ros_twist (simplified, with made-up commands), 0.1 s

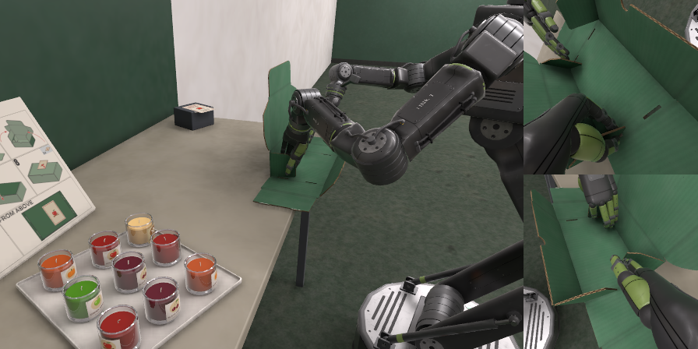R 458 -43 832, -38 -1 -92, 52 82 -23, 29, tips 55 104 74, 27 142 98, 4 154 102, -18 145 97, -40 123 85. L 472 239 808, 19 37 -91, -28 91 31, 20, tips 15 -42 123, 21 -57 127, 1 -97 124, -13 -107 121, -28 -105 102. Base. Camera 3 1137 1257, 48 -77 -42, -84 -54 2

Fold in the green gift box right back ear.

right_twist: {linear: {x: 0.010, y: 0.118, z: -0.017}, angular: {x: -0.24, y: -0.36, z: -0.26}}
right_gripper: {position: 0.030}
right_thumb: {thumb_x: 0.000, thumb_y: 0.000, thumb_z: 0.000}
right_index: {index_x: 0.000, index_y: 0.000, index_z: 0.000}
right_middle: {middle_x: 0.000, middle_y: 0.000, middle_z: 0.000}
right_ring: {ring_x: 0.000, ring_y: 0.000, ring_z: 0.000}
right_little: {little_x: 0.000, little_y: 0.000, little_z: 0.000}
left_twist: {linear: {x: 0.000, y: 0.000, z: 0.000}, angular: {x: 0.00, y: 0.00, z: 0.00}}
left_gripper: {position: 0.005}
left_thumb: {thumb_x: 0.000, thumb_y: 0.000, thumb_z: 0.000}
left_index: {index_x: 0.000, index_y: 0.000, index_z: 0.000}
left_middle: {middle_x: 0.000, middle_y: 0.000, middle_z: 0.000}
left_ring: {ring_x: 0.000, ring_y: 0.000, ring_z: 0.000}
left_little: {little_x: 0.000, little_y: 0.000, little_z: 0.000}
cmd_vel: {linear: {x: 0.000, y: 0.000}, angular: {z: 0.00}}
